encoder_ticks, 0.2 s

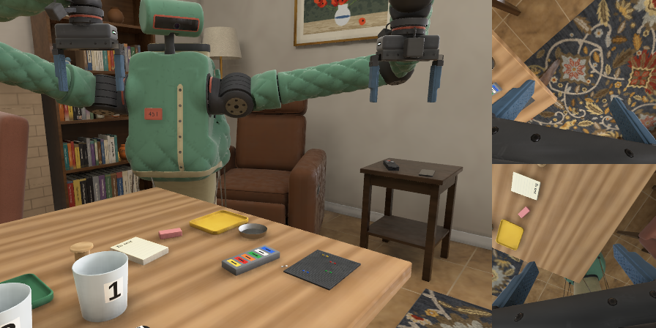R joints 110 34 -85 112 -69 98 -100, 640 -36 304, 0 0 -100, 0 -100 0, 110. L joints 145 79 -128 103 103 -103 21, 634 621 279, 0 0 -100, 2 100 0, 110. Torso joints 504. Camera 1423 308 297, -98 -2 -20, -2 100 0
3296,2440,1076,3322,1261,3164,907,110,3696,2947,591,3222,3215,873,2291,110,504

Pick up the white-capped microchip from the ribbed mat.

3295,2440,1075,3322,1260,3163,906,110,3636,2912,617,3224,3224,915,2234,70,505
